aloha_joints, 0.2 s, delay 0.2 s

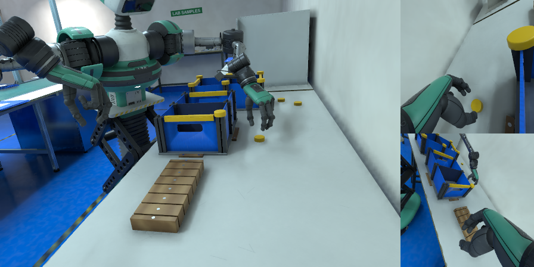R joints 109 87 -89 96 123 -81 -57, 446 -386 1008, -1 -1 -100, 38 92 -1, 21, tips 15 28 125, 24 64 126, 7 65 125, -10 40 66, -21 39 60. L joints 94 43 -97 98 56 -54 53, 592 107 860, 1 -1 -100, -97 26 -1, 46, tips 15 -16 124, 24 -77 126, 6 -77 126, -10 -40 66, -21 -39 59. Torso joints 217. Base. Camera 1079 -660 1184, -66 66 -35, 73 68 -10
[1.643, 0.759, -1.687, 1.718, 0.973, -0.940, 0.921, 0.48, 0.015, -0.016, 0.124, 0.024, -0.077, 0.126, 0.006, -0.077, 0.126, -0.010, -0.040, 0.066, -0.021, -0.039, 0.059, 1.900, 1.520, -1.550, 1.682, 2.139, -1.414, -0.999, 0.22, 0.015, 0.028, 0.125, 0.024, 0.064, 0.126, 0.007, 0.065, 0.125, -0.010, 0.040, 0.066, -0.021, 0.039, 0.060, 0.217, 0.000, 0.000, 0.000]

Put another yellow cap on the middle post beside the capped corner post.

[1.610, 0.735, -1.697, 1.692, 0.937, -0.935, 0.947, 0.46, 0.015, -0.017, 0.124, 0.024, -0.076, 0.126, 0.006, -0.076, 0.126, -0.010, -0.040, 0.066, -0.022, -0.039, 0.060, 1.900, 1.519, -1.550, 1.682, 2.139, -1.414, -0.999, 0.23, 0.015, 0.028, 0.125, 0.024, 0.064, 0.126, 0.007, 0.064, 0.125, -0.010, 0.040, 0.066, -0.021, 0.039, 0.060, 0.217, 0.000, 0.000, 0.000]
